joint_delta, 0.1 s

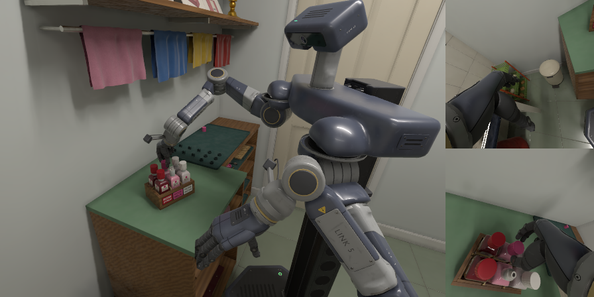R joints 35 103 -115 91 69 -81 119, 541 -258 163, 0 -1 -100, 54 -84 0, 40, tips 15 19 124, 24 73 125, 7 76 126, -10 40 65, -21 39 59. L joints 101 61 -55 144 78 -102 27, 293 294 264, 0 0 -100, -100 0 0, 96, tips 15 12 123, 21 -106 124, 4 -106 125, -13 -107 122, -28 -104 102. Torso joints 583. Base. Camera 336 618 678, -5 -89 -45, -100 4 4

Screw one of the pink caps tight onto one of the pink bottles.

R612478538579397637284499t500500500i500500500m500499500r500500500l500500500 L500499498501497500500500 B500500500
